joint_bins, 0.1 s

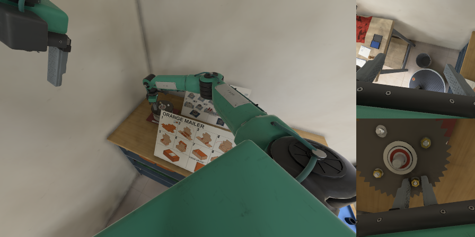R joints 79 23 -96 55 -93 76 153, 755 -213 114, 0 -1 -100, -87 49 0, 21. L joints 151 15 -105 106 134 -115 -66, 379 100 619, 10 59 -80, 64 -66 -40, 110. Torso joints 806. Base. Head -30 49. Camera 124 -40 714, 57 -33 -75, -50 -87 0

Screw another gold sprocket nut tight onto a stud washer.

128 128 128 128 128 128 128 63 128 128 128 128 128 128 128 255 128 128 128 128 128 128
